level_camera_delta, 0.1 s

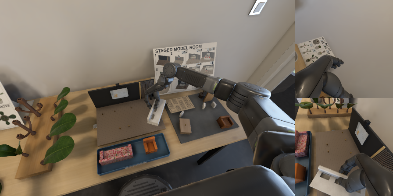R 29 572 411, 7 88 -47, -91 26 34, 7, tips 16 35 124, 24 57 125, 6 59 125, -10 42 56, -22 42 51. L -533 286 54, 35 -13 93, 94 4 -35, 96, tips 15 12 123, 21 -106 124, 4 -106 125, -13 -107 122, -28 -104 102. Base. Head -14 50. Camera 663, 0 77 64, 100 0 0

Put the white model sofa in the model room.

R472503502500522501493t503521492i498489496m499489495r500500500l501499501 B500500500
